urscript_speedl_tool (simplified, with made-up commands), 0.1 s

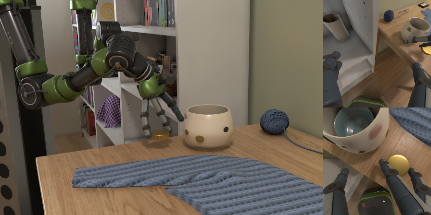R 4 302 1037, 33 93 -17, -55 4 -84, 103, tips 0 -75 145, 12 13 157, -12 76 144. L -55 202 1291, 72 65 -25, -33 0 -95, 126, tips 0 87 139, 12 -85 140, -12 -85 140. Camera 350, -1 24 97, 100 3 0

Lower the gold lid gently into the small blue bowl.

right: speedl(in_tool([0.105, -0.032, -0.169, 0.00, 0.00, 0.00]), a=5)
right: rq_move(46)
right: set_thumb([0.000, 0.000, 0.000])
right: set_index([0.000, 0.000, 0.000])
right: set_middle([0.000, 0.000, 0.000])
left: speedl(in_tool([0.000, 0.000, 0.000, 0.00, 0.00, 0.00]), a=5)
left: rq_move(0)
left: set_thumb([0.000, 0.000, 0.000])
left: set_index([0.000, 0.000, 0.000])
left: set_middle([0.000, 0.000, 0.000])
